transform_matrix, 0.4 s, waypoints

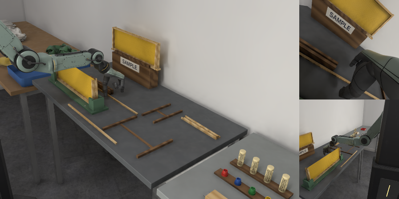R 193 666 46, -1 -2 -100, 24 97 -3, 58, tips 19 5 149, 19 111 150, 8 52 90, -13 49 80. Base. Camera 1278 -399 779, -55 70 -46, 78 63 4
matrix: -0.970 0.242 -0.009 0.193 0.242 0.970 -0.024 0.666 0.003 -0.026 -1.000 0.046; gripper: 0.058; thumb: 0.019 0.005 0.149; index: 0.019 0.111 0.150; middle: 0.008 0.052 0.090; ring: -0.013 0.049 0.080
base: 0.000 0.000 0.000

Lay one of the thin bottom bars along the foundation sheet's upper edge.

matrix: -0.959 0.284 -0.001 0.176 0.284 0.959 0.002 0.667 0.002 0.002 -1.000 0.022; gripper: 0.035; thumb: 0.021 0.021 0.130; index: 0.020 0.094 0.138; ring: -0.013 0.048 0.081
